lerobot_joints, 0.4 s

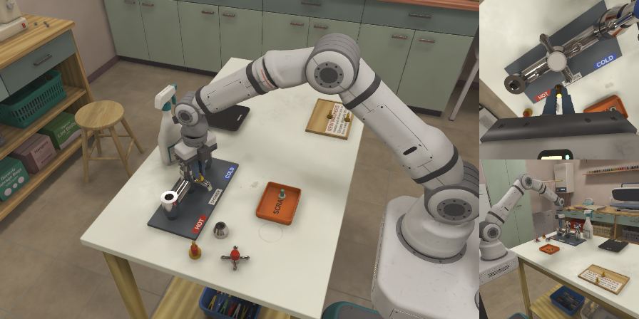R joints -2 44 80 0 56 -152, 693 16 133, 0 0 -100, -44 -90 0, 9. Torso joints 580. Base. Camera 279 728 900, 28 -70 -66, -93 -36 -1
{"j1.pos": -1.5, "j2.pos": 43.9, "j3.pos": 80.1, "j4.pos": -0.2, "j5.pos": 56.0, "j6.pos": -152.1, "grip.pos": 8, "t1.pos": 579.8, "forward.pos": 0.0, "left.pos": 0.0, "turn_left.pos": 0.0}

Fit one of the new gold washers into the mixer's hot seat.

{"j1.pos": -7.4, "j2.pos": 51.8, "j3.pos": 63.3, "j4.pos": 0.4, "j5.pos": 64.5, "j6.pos": -154.5, "grip.pos": 6, "t1.pos": 579.8, "forward.pos": 0.0, "left.pos": 0.0, "turn_left.pos": 0.0}
